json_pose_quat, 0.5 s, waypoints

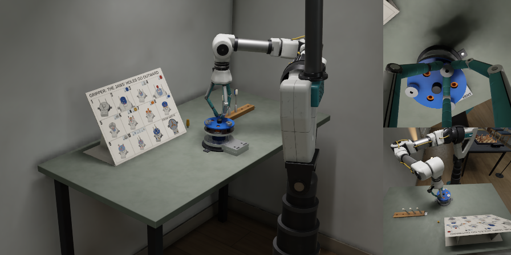R 411 -441 112, 0 0 -100, -99 -10 0, 16, tips 0 -13 198, 12 7 198, -15 8 199. Base. Camera -204 1749 1043, 29 -87 -40, -95 -32 1
{"arm": {"position": [0.411, -0.441, 0.112], "rotation": [0.001, 0.742, -0.670, -0.002], "gripper": 0.016, "thumb": [0.000, -0.013, 0.198], "index": [0.012, 0.007, 0.198], "middle": [-0.015, 0.008, 0.199]}, "base": [0.000, 0.000, 0.000]}

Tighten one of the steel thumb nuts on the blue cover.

{"arm": {"gripper": 0.054, "thumb": [0.001, 0.021, 0.183], "index": [-0.038, -0.004, 0.173], "middle": [0.029, -0.027, 0.170]}, "base": [0.000, -0.001, 0.000]}
